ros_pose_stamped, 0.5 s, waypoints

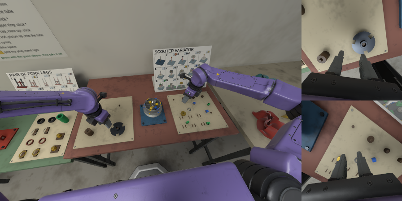R 490 -289 89, 8 9 -99, 68 -73 -1, 28. L 390 190 101, 2 -1 -100, -51 -86 0, 42. Base. Head -9 53. Camera 124 -11 604, 60 -9 -79, -15 -99 0
right_pose: {position: {x: 0.4896, y: -0.2888, z: 0.0894}, orientation: {x: -0.928, y: -0.367, z: -0.053, w: 0.025}}
right_gripper: {position: 0.0280}
left_pose: {position: {x: 0.3899, y: 0.1897, z: 0.1013}, orientation: {x: 0.965, y: -0.262, z: 0.008, w: 0.001}}
left_gripper: {position: 0.0418}
base: {forward: 0.0000, left: 0.0000, turn_left: 0.000}
head: {pan: -0.150, tilt: 0.919}

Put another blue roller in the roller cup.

right_pose: {position: {x: 0.5095, y: -0.3731, z: 0.0578}, orientation: {x: -0.914, y: -0.406, z: -0.001, w: 0.002}}
left_pose: {position: {x: 0.3902, y: 0.1900, z: 0.1010}, orientation: {x: 0.965, y: -0.262, z: 0.008, w: 0.001}}
